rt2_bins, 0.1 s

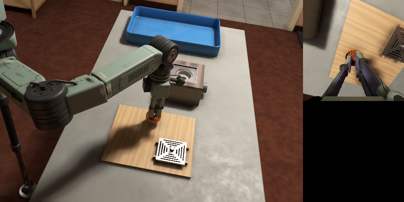R 723 56 62, 0 0 -100, 36 -93 0, 9. Base. Camera 770 -752 834, -6 74 -67, 98 17 10

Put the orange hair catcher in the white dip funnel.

0 130 132 145 128 128 128 241 128 128 128
